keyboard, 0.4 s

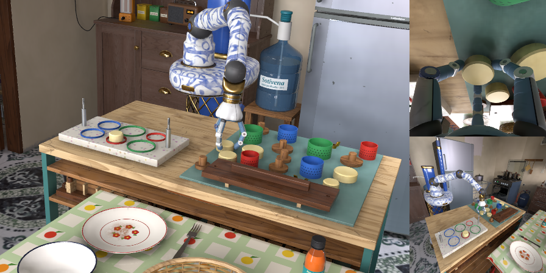R 110 665 1585, -6 99 -10, 50 -6 -86, 56, tips 0 -36 146, 32 18 146, -30 17 147. Base. Camera 698, 2 38 93, 100 -6 0

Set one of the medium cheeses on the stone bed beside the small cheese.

> r53 e1 x15
